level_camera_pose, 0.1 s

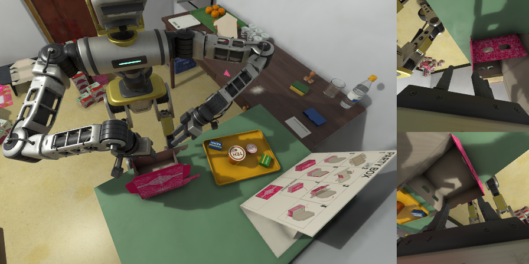R -148 621 311, 16 97 19, -99 17 0, 66. L -45 627 400, -65 73 -20, 4 -23 -97, 43. Base. Camera 1570, 6 82 56, 100 -7 0
R463655328516597519401517500066 L489657350435573480504477403043 B500500500

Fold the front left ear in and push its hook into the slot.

R467656330510598514401512488066 L490658352431567473519480404043
